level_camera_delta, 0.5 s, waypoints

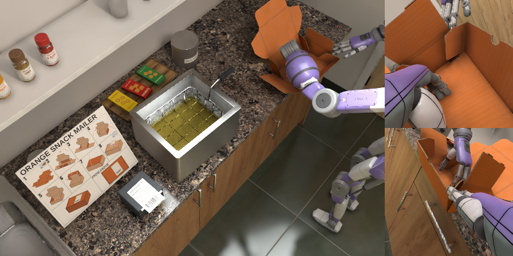R 722 1292 1247, -10 99 0, -99 -10 3, 30, tips 56 104 74, 27 145 95, 4 153 102, -18 145 98. L 471 1307 1192, 1 100 1, -66 1 -76, 80, tips 15 3 124, 21 -92 126, 4 -93 125, -13 -96 121. Base. Camera 2234, 0 83 55, 100 1 0

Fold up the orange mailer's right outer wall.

R530534502502533508501t501500500i505500498m500501500 L500514497498500500499t500497501i500498500m500499501r500500500 B500500500
